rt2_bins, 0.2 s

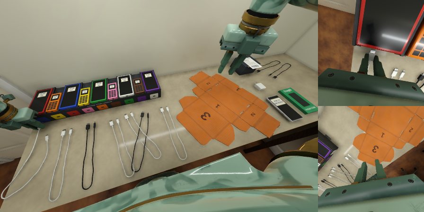R 408 -328 1032, 0 0 -100, -50 -87 0, 24. L 529 474 792, 3 0 -100, -1 -100 0, 15. Base. Camera 176 -20 1264, 54 -16 -83, -28 -96 0

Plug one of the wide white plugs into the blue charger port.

0 128 128 128 128 128 128 199 131 128 128 128 128 128 241 128 128 128
